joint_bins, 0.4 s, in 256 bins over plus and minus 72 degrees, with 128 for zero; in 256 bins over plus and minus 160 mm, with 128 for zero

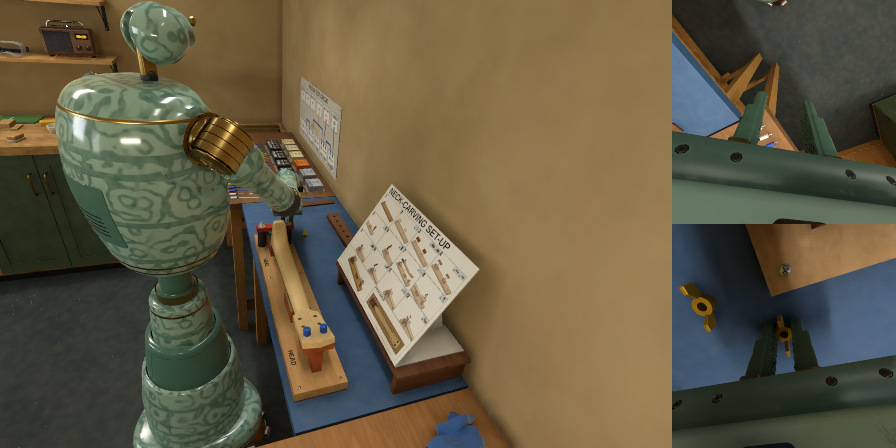R joints 43 1 -58 56 65 -99 24, 466 -39 873, 0 0 -100, -76 64 0, 17. L joints 84 76 -100 134 104 -94 101, 299 307 1077, 0 0 -100, -21 98 0, 37. Torso joints 487. Base. Camera -469 -875 1656, 72 47 -51, 58 -81 8

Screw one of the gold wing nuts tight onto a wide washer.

129 132 131 143 136 111 139 0 128 128 128 128 128 128 128 87 128 128 128 128
